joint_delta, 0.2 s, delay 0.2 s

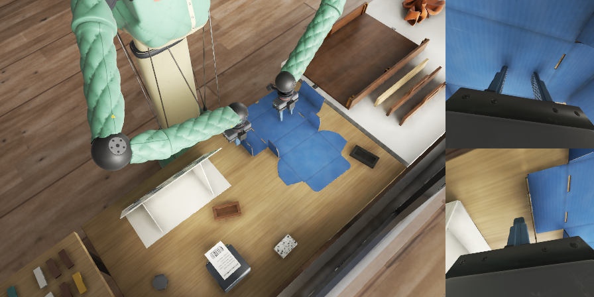R joints 72 27 -115 113 60 -68 94, 535 -6 61, 0 -1 -100, -2 100 -1, 0. L joints 57 58 -105 118 41 -62 78, 529 275 16, 14 0 -99, -2 100 0, 49. Torso joints 902. Base. Camera 1163 -440 1333, -43 25 -87, 57 82 -5

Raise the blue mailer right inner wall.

R500500500502499499502500 L542556496528572497439467 B500500500
